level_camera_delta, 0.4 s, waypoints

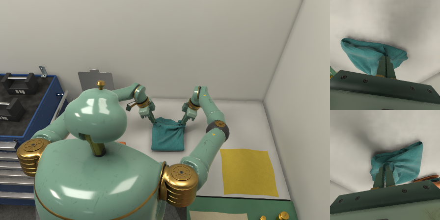R 91 1052 884, -37 93 -6, -7 -9 -99, 6. L -75 1060 899, 35 93 -13, 12 9 99, 1. Base. Camera 1131, -1 74 68, 100 1 0

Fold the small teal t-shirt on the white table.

R501509504500500500502 L501509503501500500499 B500500500
